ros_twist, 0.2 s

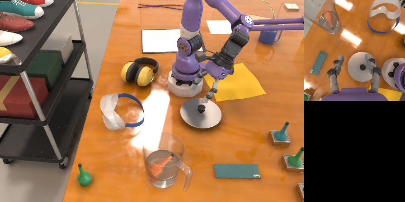R 227 36 168, 30 -46 -84, -86 -52 -2, 57. Camera 874 -54 762, -71 -7 -70, -10 100 0

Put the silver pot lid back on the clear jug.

twist: {linear: {x: -0.143, y: 0.066, z: -0.147}, angular: {x: -0.10, y: -0.03, z: -0.47}}
gripper: {position: 0.057}
